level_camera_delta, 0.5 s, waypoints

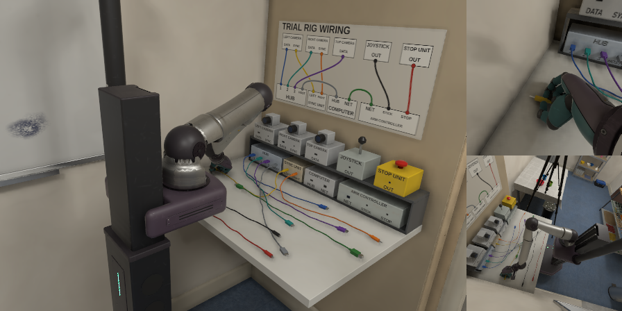R -57 686 1553, -34 86 39, 76 0 65, 0, tips 18 35 106, 19 56 107, 6 44 64, -10 42 57, -21 41 52. Base. Camera 683, 1 36 93, 100 -4 0

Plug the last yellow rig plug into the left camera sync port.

R514439498500517502499t501512495i502489494m500501499r500501498l500501499 B500500500
